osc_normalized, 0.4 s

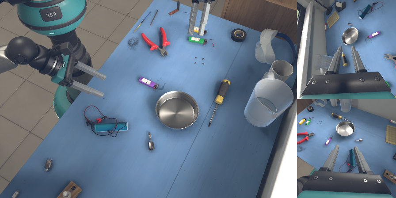R 372 99 207, 21 70 -68, 94 -34 -6, 48. L 269 438 227, 67 -38 -63, -72 -50 -47, 30. Camera 844 114 885, -49 14 -86, 28 96 -1

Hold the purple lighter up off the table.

[-0.325, 0.393, -0.260, -0.029, -0.028, -0.310, -0.20, -0.126, -0.082, -0.186, 0.329, -0.182, -0.164, 0.25]
